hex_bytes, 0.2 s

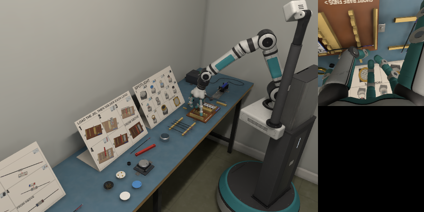R 256 1023 1621, -22 97 3, -97 -22 6, 17, tips 0 -16 146, 116 -38 125, 10 12 148, -11 15 149, -109 -35 131. Base. Camera 1105, 1 53 84, 100 -1 0

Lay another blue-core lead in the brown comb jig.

9308B980182D89953FE42800800800800800800800800800800800800800800800800800800
